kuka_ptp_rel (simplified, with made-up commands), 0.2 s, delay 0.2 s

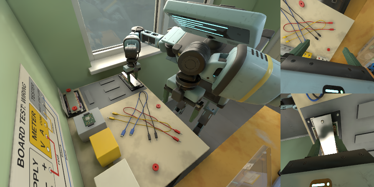R joints 94 92 -65 138 -90 89 -35, 324 -383 41, -1 0 -100, 99 -15 -1, 48. L joints 147 23 -92 96 -64 96 -107, 469 73 233, 0 0 -100, 0 100 0, 110. Torso joints 362. Base. Camera 781 206 606, -48 -54 -69, -74 67 0

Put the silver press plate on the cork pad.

R: PTP_REL {A1 -0.10, A2 0.05, A3 -0.09, A4 -0.06, A5 -0.06, A6 -0.21, A7 -0.11}
R: GRIP(62.6)
